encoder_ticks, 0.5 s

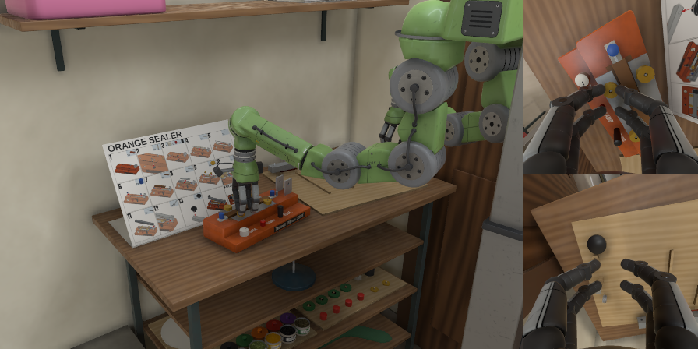R joints 25 -26 82 60 112 157 22, 421 -359 135, 0 0 -100, 43 90 0, 28, tips 18 -22 146, 18 22 146, -18 22 147, -18 -22 147. L joints 9 -2 63 46 128 136 -89, 539 272 89, 1 1 -100, 87 -48 0, 13, tips 18 14 147, 18 -15 147, -18 -14 147, -18 14 147. Torso joints 715. Base. Camera -373 1157 716, 64 -67 -38, -73 -69 -1
2337,1756,2979,2728,3328,3831,2302,28,18,-22,146,18,22,146,-18,22,147,-18,-22,147,2152,2030,2762,2573,3510,3596,1031,13,18,14,147,18,-15,147,-18,-14,147,-18,14,147,715,0,0,2048

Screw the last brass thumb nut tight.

2337,1756,2979,2727,3327,3831,2302,28,18,-22,146,18,22,146,-18,23,147,-18,-22,147,2175,1988,2878,2449,3567,3516,289,9,19,14,147,18,-10,146,-18,-14,147,-18,14,147,715,0,0,2048
